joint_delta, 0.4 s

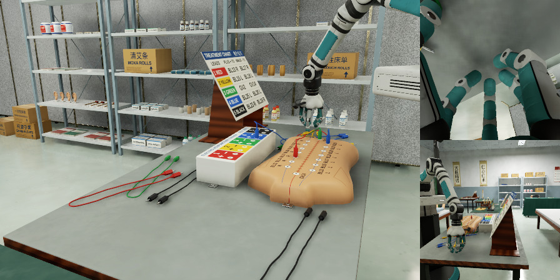R joints -6 61 81 -19 32 67, 704 28 29, 15 -16 -98, 69 -69 22, 72, tips 0 -91 142, 20 -6 146, 13 16 147, -13 17 147, -20 -6 146. Torso joints 766. Base. Camera -628 982 395, 91 -31 -27, -32 -95 -1

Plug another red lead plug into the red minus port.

R503510481489501509489t500515505i500500500m500500500r500501500l499500500 B500500500
